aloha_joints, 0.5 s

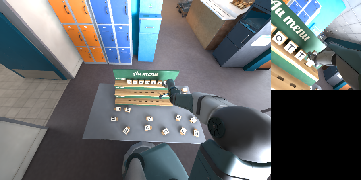R joints -60 34 115 -34 -2, 360 555 216, 25 39 -89, 41 79 46, 0, tips 52 62 110, 21 42 63, 4 52 120. Torso joints 710. Base. Head 70 58. Camera -36 238 828, 18 50 -84, 94 -34 0
[-1.054, 0.593, 2.010, -0.590, -0.039, 0.00, 0.052, 0.062, 0.110, 0.021, 0.042, 0.063, 0.004, 0.052, 0.120, 0.710, 0.000, 0.000, 0.000, 1.220, 1.005]

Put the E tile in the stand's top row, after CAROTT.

[-1.025, 0.679, 1.942, -0.684, 0.082, 0.00, 0.046, 0.065, 0.110, 0.021, 0.042, 0.063, 0.004, 0.050, 0.119, 0.710, 0.000, 0.000, 0.001, 1.218, 1.005]
